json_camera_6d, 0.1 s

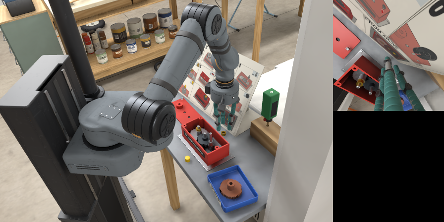R 226 55 1156, 11 76 64, 88 -37 30, 32. Base. Camera 1722, -11 -76 -64
{"arm": {"position": [0.226, 0.055, 1.156], "rotation": [-0.464, -0.526, 0.712, 0.879, -0.372, 0.299], "gripper": 0.032}, "base": [0.000, 0.000, 0.000]}

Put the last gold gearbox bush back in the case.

{"arm": {"position": [0.227, 0.064, 1.163], "rotation": [-0.465, -0.527, 0.712, 0.878, -0.378, 0.294], "gripper": 0.032}, "base": [0.000, 0.000, 0.000]}
